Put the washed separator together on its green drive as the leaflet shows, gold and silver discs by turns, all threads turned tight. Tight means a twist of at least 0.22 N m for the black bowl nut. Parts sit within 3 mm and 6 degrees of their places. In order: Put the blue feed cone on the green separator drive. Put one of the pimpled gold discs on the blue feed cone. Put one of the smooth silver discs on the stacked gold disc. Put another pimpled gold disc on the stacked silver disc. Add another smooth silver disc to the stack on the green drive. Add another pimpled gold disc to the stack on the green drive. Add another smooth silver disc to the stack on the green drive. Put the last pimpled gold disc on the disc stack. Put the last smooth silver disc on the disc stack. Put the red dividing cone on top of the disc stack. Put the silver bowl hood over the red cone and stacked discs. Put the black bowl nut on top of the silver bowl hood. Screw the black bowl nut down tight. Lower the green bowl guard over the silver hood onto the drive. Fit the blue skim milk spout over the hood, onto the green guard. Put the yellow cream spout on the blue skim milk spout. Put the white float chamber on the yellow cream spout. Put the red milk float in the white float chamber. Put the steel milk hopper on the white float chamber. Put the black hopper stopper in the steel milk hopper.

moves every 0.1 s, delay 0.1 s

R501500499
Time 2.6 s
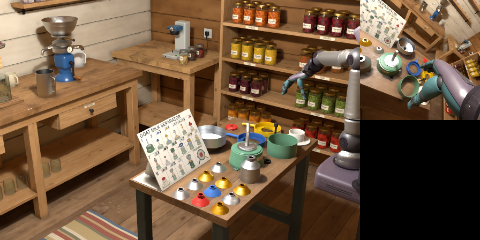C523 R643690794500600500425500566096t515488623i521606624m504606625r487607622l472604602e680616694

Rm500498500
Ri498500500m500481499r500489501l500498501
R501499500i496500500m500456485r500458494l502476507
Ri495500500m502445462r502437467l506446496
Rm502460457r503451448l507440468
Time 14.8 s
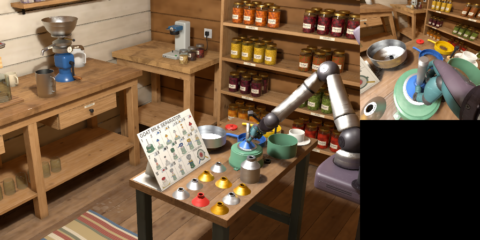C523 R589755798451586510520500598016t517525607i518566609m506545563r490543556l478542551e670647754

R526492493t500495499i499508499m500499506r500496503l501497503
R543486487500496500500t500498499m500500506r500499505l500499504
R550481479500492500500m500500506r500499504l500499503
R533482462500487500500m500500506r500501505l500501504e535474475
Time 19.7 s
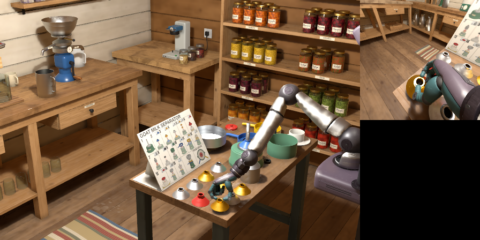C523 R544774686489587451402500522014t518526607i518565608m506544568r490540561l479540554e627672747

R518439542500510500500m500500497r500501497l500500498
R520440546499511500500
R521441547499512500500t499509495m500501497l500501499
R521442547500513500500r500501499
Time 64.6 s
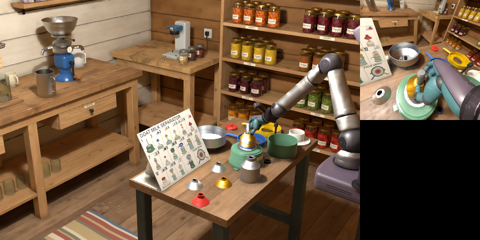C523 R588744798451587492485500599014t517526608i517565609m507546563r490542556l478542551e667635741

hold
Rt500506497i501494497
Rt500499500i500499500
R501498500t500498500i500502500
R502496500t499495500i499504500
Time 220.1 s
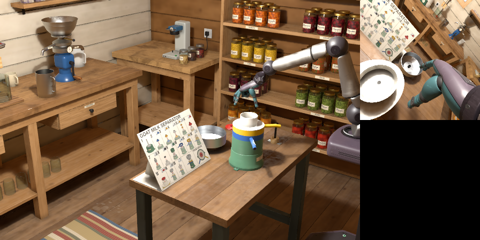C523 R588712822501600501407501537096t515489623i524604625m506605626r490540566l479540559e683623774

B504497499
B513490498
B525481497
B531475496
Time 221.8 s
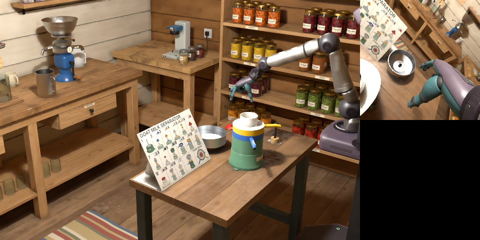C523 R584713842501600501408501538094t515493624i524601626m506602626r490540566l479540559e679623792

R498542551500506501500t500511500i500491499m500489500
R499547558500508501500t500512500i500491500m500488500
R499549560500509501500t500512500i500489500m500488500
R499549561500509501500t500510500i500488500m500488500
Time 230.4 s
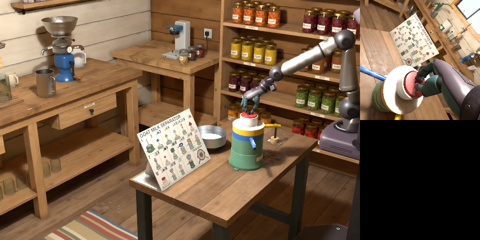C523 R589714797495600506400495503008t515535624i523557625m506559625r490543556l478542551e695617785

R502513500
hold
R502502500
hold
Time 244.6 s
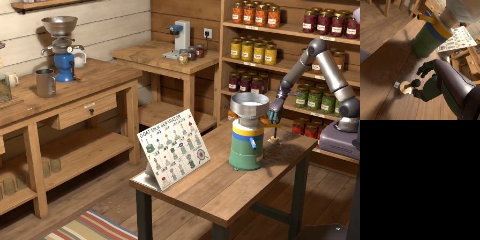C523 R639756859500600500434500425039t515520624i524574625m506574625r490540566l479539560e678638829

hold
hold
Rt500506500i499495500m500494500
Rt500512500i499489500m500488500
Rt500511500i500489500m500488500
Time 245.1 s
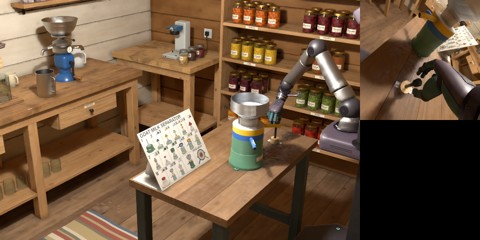C523 R639757859500600500433500425037t515521624i524573625m506572625r490540566l479539560e678639830

Rt500510500i500490500m500495500
Rt500498500i500496500m500498500
Rt500503499i499499500m500497499
Rt502513496i499496498m500492497r500501498l500500498
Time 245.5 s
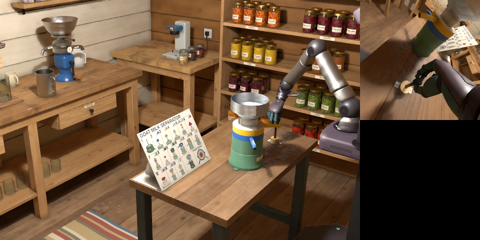C523 R639757859500600500433500425018t515529625i524562626m506563626r490540566l479539560e678639830

Rt502520493i499494497m500492496r500500497
R501497499t502518494i499493497m500492496r500500497l501500497
R501486499t502518494i499491497m500490496r500500497
R500470499r500500497l501501497
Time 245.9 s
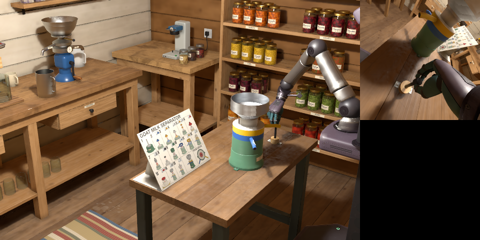C523 R639757859500600500433500425016t515532624i524563625m506562625r490540563l479539557e678639830

R497451496500503500500r500500497
R494438491500507500500t501519494m499489496r500500497l500500498
R490430485500510500500r500500497l500500498e519469456
R487429481499511500500i498490497m499489495l500500498
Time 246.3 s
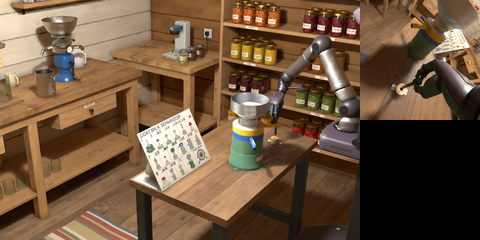C523 R638742858500600500431500428015t516531624i524562625m507561625r490540560l479540554e682631822

R484429479499512500500t502520493r500501498l500501498
R484429479500513500500t502521493
R484429479500514500500m500489495l500501499
R484429479500515500500t502522492i498490497r499501499l500501499
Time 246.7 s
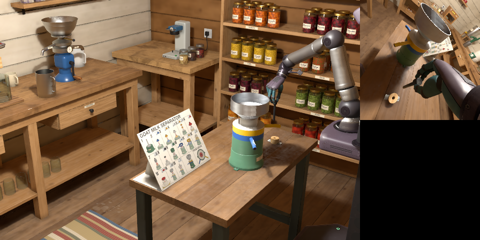C523 R632716851500600500421500439015t515531624i524562625m506561625r491541557l479540552e691621805

R484429479499516500500i498489497m499488495
R484429479500516500500t502523492r499501499
R484430478500516500500t502523491r500502499
R482431477500516500500t502524491i497489496
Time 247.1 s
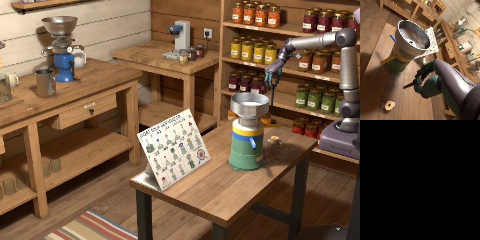C523 R626690844500600500410500455015t515531624i524561625m505561625r490542556l478541551e701617792

R478436471500516501500i497488496
R472444464500516501500
R465458455500515500500
R459471448499515500500
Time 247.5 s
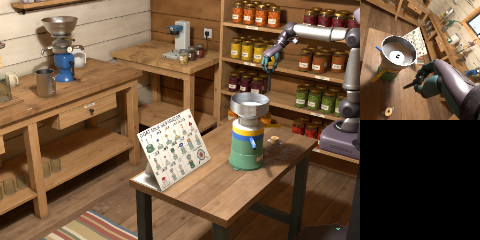C523 R618667834500600501403500474015t515532624i524562625m505561625r490543556l478541551e709615784

R455485444499514500500
R454493443500513501500
R456499444500512501500
R459501448500510501500
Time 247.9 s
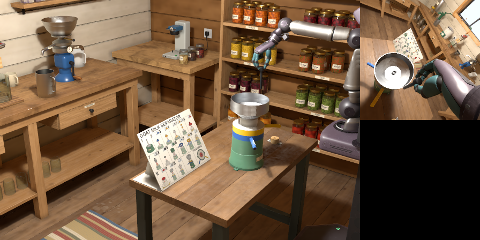C523 R602659814501600500400501491015t515532624i524562625m505561625r490543556l478541551e709615783

R469505460500508501500
R480507474
R492506488
R499503496499501500500
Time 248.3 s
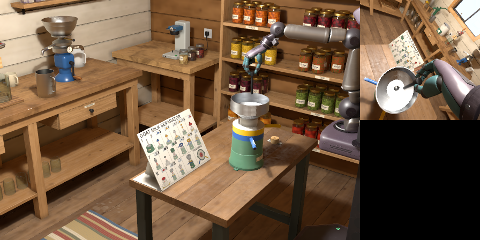C523 R589661799500600501400500502015t515532624i524562625m505561625r490543556l478541551e704616784

hold
hold
hold
hold
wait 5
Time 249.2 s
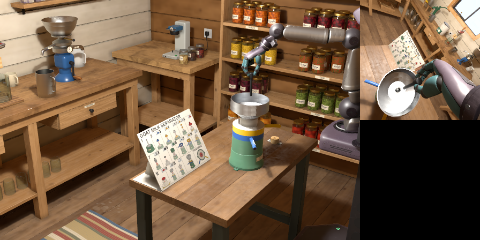C523 R588662797500600500400500503015t515532624i524562625m505561625r490543556l478541551e703616784

R503499502
hold
hold
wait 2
R503513500500500502500t502531487i497483493m500484492
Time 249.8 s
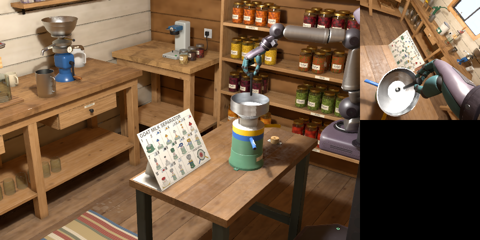C523 R589662798500600500400500503015t515532624i524562625m505561625r490543556l478541551e703616784

R504528500499500504500t503533486i497482493
R504541501t503533485i497482492
R503545501m500483492
R502539500500500501500
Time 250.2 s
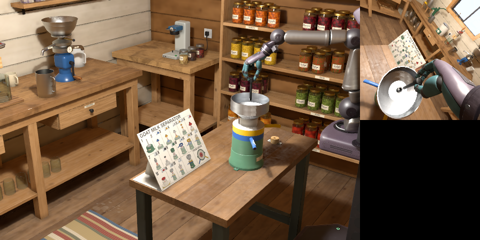C523 R589672798497600499400497503014t514532624i523562625m505561625r490543556l478541551e705616784

R501529500
R501519500
R502514500
R502512500
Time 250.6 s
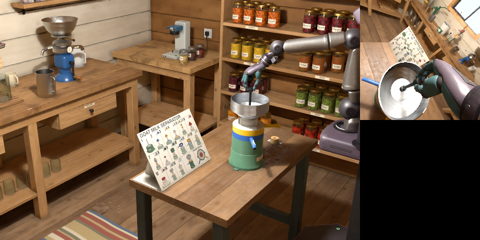C523 R589682798496600499400496503014t514532624i522562625m504560625r490543556l478541551e704616784

R502511500
R502513501
R502514501
R501514500
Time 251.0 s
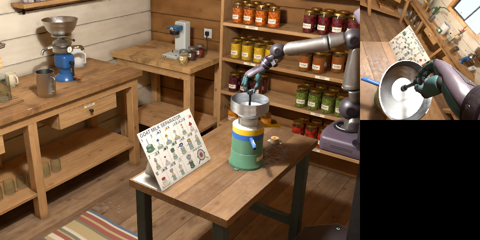C523 R589686798496600499400496503014t514532624i522562625m504560625r490543556l478541551e704616784

R501514500
R502514500
R502514500
R502514500t505533484i499483493m501483491
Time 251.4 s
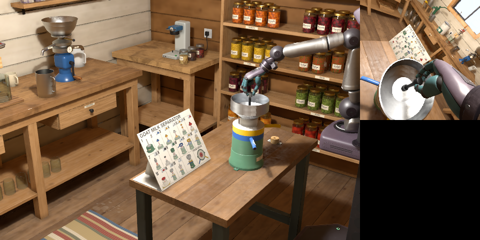C523 R589688798495600499400495503014t514533624i522562625m504560625r490543556l478541551e703616785

hold
hold
hold
R501509500
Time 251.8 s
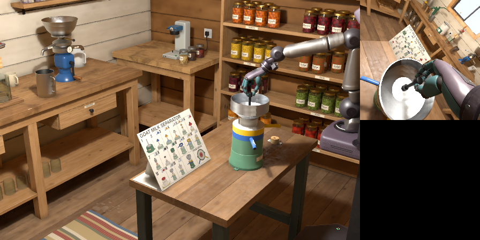C523 R589689798495600500400495503012t515534623i525562625m504560625r490543556l478541551e703616785

R501505500
R501501500
R501498500
R501498500
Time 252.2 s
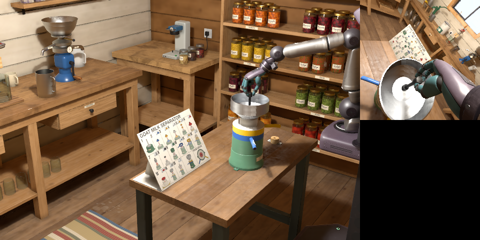C523 R589688798496600499400496503012t516534623i526563625m503560625r490543556l478541551e703616785

R502498500
hold
hold
hold
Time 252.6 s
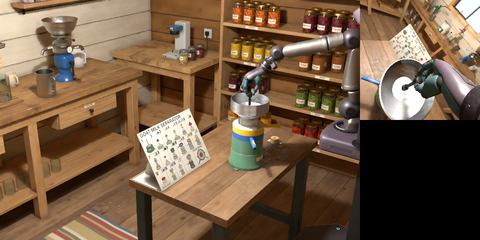C523 R589688798496600499400496503012t516534623i526563625m503560625r490543556l478541551e703616785

hold
R501498500
hold
hold
R502498500t502516494i497491497m501492496
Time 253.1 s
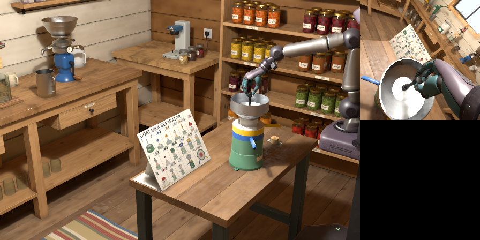C523 R589688798496600499400497503012t516534623i526563625m503560625r490543556l478541551e703616785

Rt501500500i500499500m500499500
Rt500498500i500502500m500502500
Rt500496500i500504500m499504500
Rt500490500i500510500m500512500r500499502l500499501
Rt499488501i499511500m502513500r500496503l501497503
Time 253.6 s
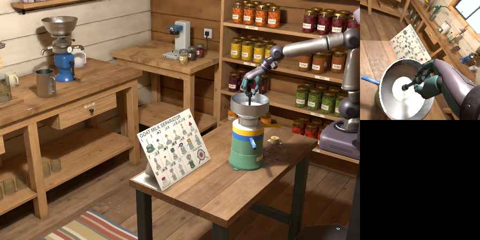C523 R589688798496600499400496503018t516531623i526566625m503562625r490543556l478541551e703616785

Rt499491501i498505500m503509500r500499505l500498505
Rm502503500r500499503
Rm501500500r500501505l500500502
Rl501500502
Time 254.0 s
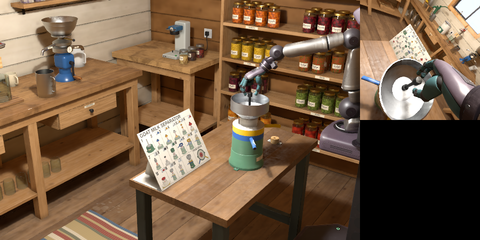C523 R589688798496600499400496503039t515520624i524574625m505574625r490541560l478539555e703616785

hold
Rm501500500r500500502l501500502
Rl500500502
Rr500499501
R501492500r500499501l500500502
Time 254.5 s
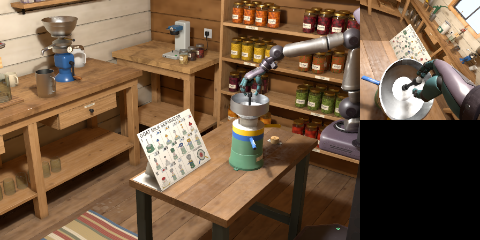C523 R589688798496600499400496503040t515519624i524574625m507574625r490541565l479539558e703616785

R501480500
R507466500
R516457499
R523460498
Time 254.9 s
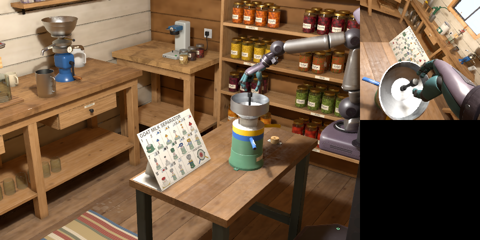C523 R590680798497600499400497503040t515520624i524574625m507574625r490540566l479539560e705616784

R525471497
R520484498
hold
hold
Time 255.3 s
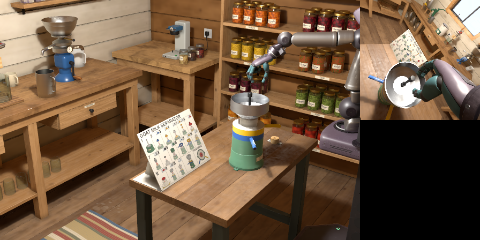C523 R598671797496600499400496503040t515520624i524574625m507574625r490540566l479539560e713615782

hold
hold
hold
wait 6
R512506504501494500500
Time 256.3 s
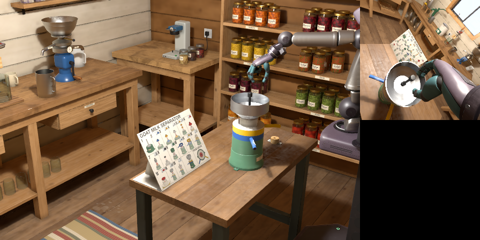C523 R598671797496600499400496503040t515520624i524574625m507574625r490540566l479539560e714615781

R524512508501488500500
R537519512502479500500
R543522513503473500500
R544524513504469500500
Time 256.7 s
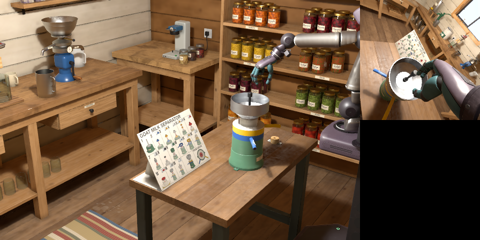C523 R605674799497600500401497489040t515520624i524574625m507574625r490540566l479539560e718615780

R542523512504468501500
R538524511504467502500
R536524511504467502500
R533527510504467502500
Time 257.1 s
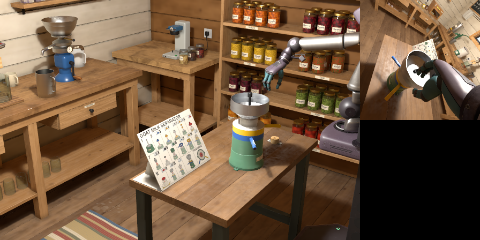C523 R620683803495600504412497452040t515520624i524574625m507574625r490540566l479539560e722616778

R530529509503467502500
R526533508503467502500
R521536506503467503500
R514540503503467503500
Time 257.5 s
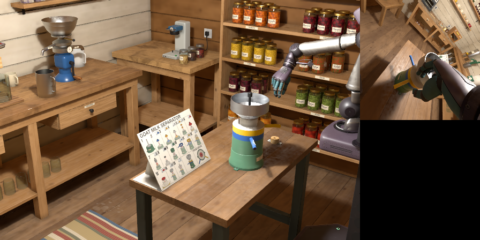C523 R630694807490599505439498421040t515520624i524574625m507574625r490540566l479539560e717615780

R507542500502467503500
R500545498502467503500
R494547497502468504500e451507519
R491549496501469504500e448511519
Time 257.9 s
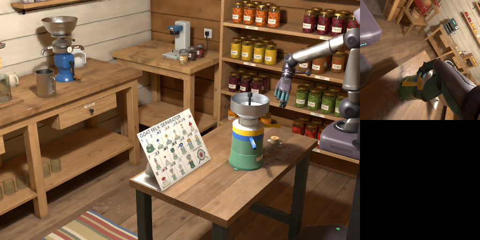C523 R633709807484599503476499403040t515520624i524574625m507574625r490540566l479539560e704616786

R490549496501472504500
R492543497500479503500
R494534498500487502500
R496526499
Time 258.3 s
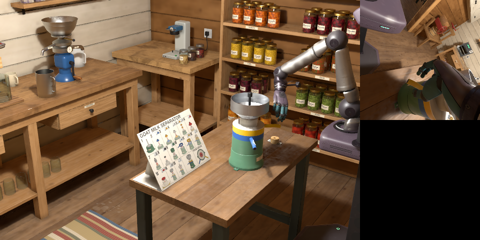C523 R629727805480598497511499401040t515520624i524574625m507574625r490540566l479539560e687620792

R498520499
R499512500
hold
hold
